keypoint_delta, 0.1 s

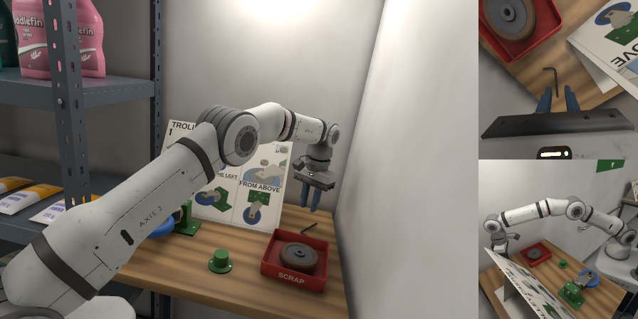R 249 385 764, -1 100 0, -69 0 72, 24. Base. Camera 469, 3 32 95, 100 -10 0

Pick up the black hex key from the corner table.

R501515501503499502503499502
